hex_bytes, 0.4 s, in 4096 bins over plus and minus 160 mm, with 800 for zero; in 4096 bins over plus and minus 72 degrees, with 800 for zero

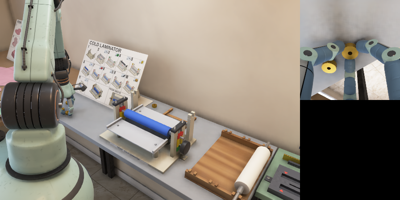R -394 627 1002, -1 100 0, -33 0 -94, 21, tips 0 -17 148, 16 10 148, -17 10 147. Base. Camera 644, 0 49 87, 100 0 0

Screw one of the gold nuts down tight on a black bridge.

800800800800800800F7B80086C7E47897BF7D983A7DD7D4800800800
